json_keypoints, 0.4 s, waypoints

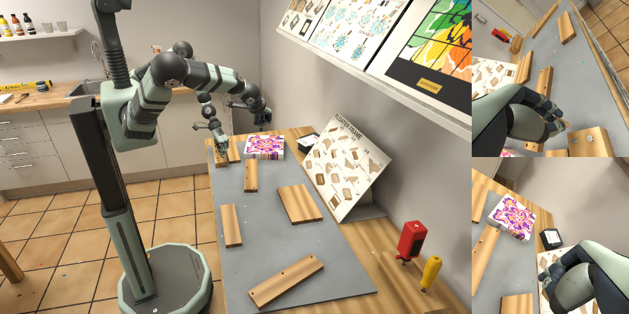R 506 -259 313, -1 -1 -100, 82 58 -1, 0, tips 18 37 68, 15 40 105, 5 37 63, -9 34 56. L 414 -2 100, -1 0 -100, -26 97 0, 1, tips 13 -32 104, 20 -48 106, 5 -45 105, -8 -34 54. Base. Camera 69 -1167 816, 29 80 -53, 92 -37 -7
{"right": {"points": [506.5, -258.4, 432.7, 497.5, -265.1, 312.8, 513.8, -253.6, 312.6], "thumb": [17.6, 37.1, 67.6], "index": [14.6, 40.1, 104.6], "middle": [4.9, 36.9, 62.6], "ring": [-8.6, 33.8, 55.8]}, "left": {"points": [415.2, -2.4, 219.8, 411.3, 7.8, 99.8, 416.8, -12.8, 99.7], "thumb": [13.1, -32.4, 104.3], "index": [19.9, -47.8, 105.8], "middle": [5.4, -44.9, 105.3], "ring": [-8.4, -34.2, 54.4]}, "base": [0.0, 0.0, 0.000]}

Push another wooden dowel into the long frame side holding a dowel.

{"right": {"points": [500.9, -270.6, 432.5, 492.5, -275.9, 312.5, 508.9, -264.4, 312.6], "thumb": [17.9, 36.7, 67.1], "index": [14.2, 39.6, 104.9], "ring": [-8.5, 33.7, 56.2]}, "left": {"points": [410.5, -12.5, 221.5, 407.4, -1.6, 101.7, 412.5, -21.0, 101.4], "thumb": [13.2, -33.8, 103.8], "index": [19.6, -46.5, 105.5], "middle": [5.4, -44.5, 105.1], "ring": [-8.4, -34.2, 54.0]}, "base": [-45.1, -73.2, -0.064]}
